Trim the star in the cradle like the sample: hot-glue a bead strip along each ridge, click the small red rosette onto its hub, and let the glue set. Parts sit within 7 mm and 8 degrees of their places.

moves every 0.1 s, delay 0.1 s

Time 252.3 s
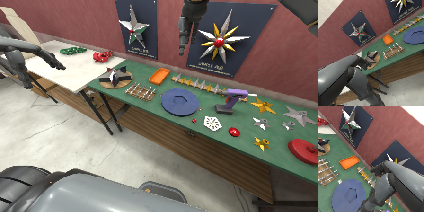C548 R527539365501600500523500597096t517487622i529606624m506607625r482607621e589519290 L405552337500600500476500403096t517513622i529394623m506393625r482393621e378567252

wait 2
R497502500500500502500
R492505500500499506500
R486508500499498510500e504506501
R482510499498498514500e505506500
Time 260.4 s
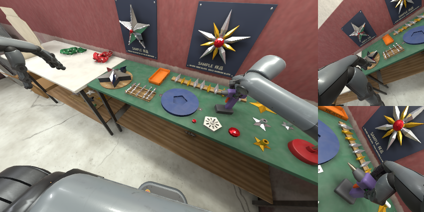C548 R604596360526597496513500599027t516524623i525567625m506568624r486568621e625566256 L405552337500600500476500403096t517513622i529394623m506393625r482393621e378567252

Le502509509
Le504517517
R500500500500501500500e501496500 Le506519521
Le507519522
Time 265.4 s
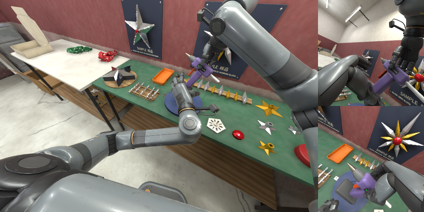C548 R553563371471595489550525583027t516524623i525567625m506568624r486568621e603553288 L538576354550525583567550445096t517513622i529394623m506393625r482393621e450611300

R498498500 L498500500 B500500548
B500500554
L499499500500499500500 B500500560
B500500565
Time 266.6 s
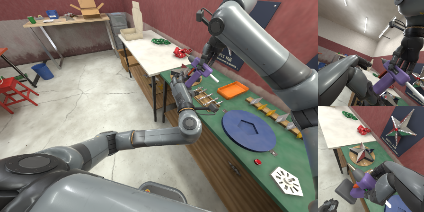C548 R552563371471595488550525583027t516524623i525567625m506568624r486567621e604553286 L537576354549525583567550445096t517513622i529394623m506393625r482393621e451611301

B500500583
B500500580
B500500577
B500500573
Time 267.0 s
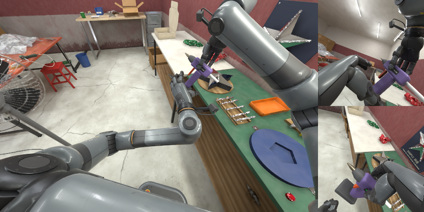C548 R552563371471595488550525583027t516524623i525567625m506568624r486567621e604553287 L537576354549525583567550445096t517513622i529394623m506393625r482393621e451611301

B500500568
B500500562
L501500499 B500500556
B500500550
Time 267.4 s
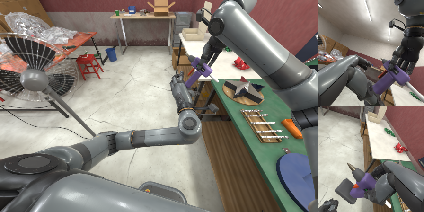C548 R552563371471595488550525583027t516524623i525567625m506568624r486567621e603553287 L537576354549525583567550445096t517513622i529394623m506393625r482393621e451611300

B500500543
R501499499 B500500535
L501499499 B500500526
R502498499 B500500518
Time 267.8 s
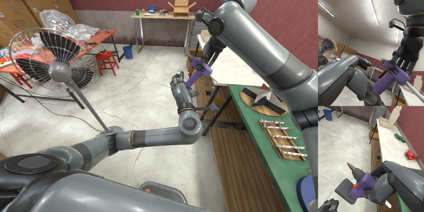C548 R552563371471595488550525583027t516524623i525567625m506568624r486567621e603553289 L538576354549525583567550445096t517513622i529394623m506393625r482393621e450611300

B500500510
R502498499 L501500499 B501500503
R501499499 B506500500
B513500499
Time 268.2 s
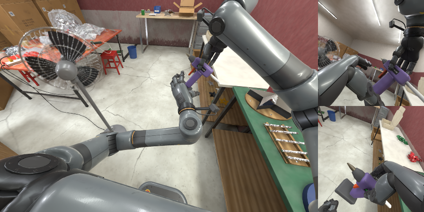C548 R553562371471595489550525583027t516524623i525567625m506568624r486567621e602553290 L538576354549525583567550445096t517513622i529394623m506393625r482393621e449611299

B521500499
B528500499
B536500499
B542500500
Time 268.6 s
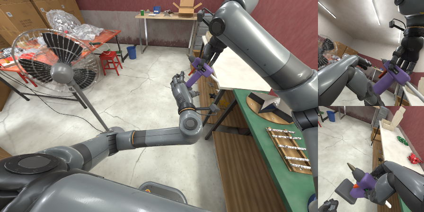C548 R553563371471595489550525583027t516524623i525567625m506568624r486567621e602553288 L538576354549525583567550445096t517513622i529394623m506393625r482393621e449611298

L500500501500501500500 B548500500
B553500500
B558500499
B562500499
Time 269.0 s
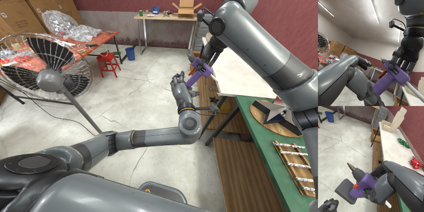C548 R553563371471595489550525583027t516524623i525567625m506568624r486567621e602553287 L538576354550525583567550445096t517513622i529394623m506393625r482393621e448611297

B565500499
B568500499
B571500499
B572500500
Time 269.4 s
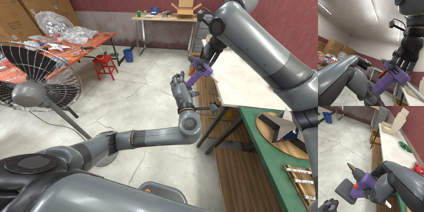C548 R553563371471595489550525583027t516524623i525567625m506568624r486567621e601553286 L538576354550525583567550445096t517513622i529394623m506393625r482393621e448611296

B572500500
B572500500
B571500499
Rt509552471m500484494 B569500499
